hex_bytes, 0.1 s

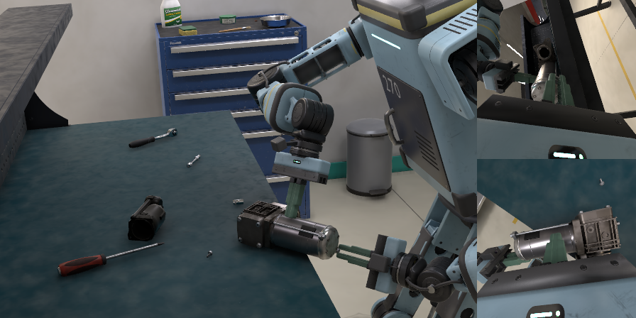R 80 612 1331, -26 90 -35, -82 -2 57, 0. L 188 695 1299, -81 -2 59, -29 88 -38, 7. Base. Camera 697, -2 34 94, 100 5 0

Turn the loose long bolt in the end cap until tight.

800800800800800800FFF7FB80F8057E97FCA9FFFF800800800
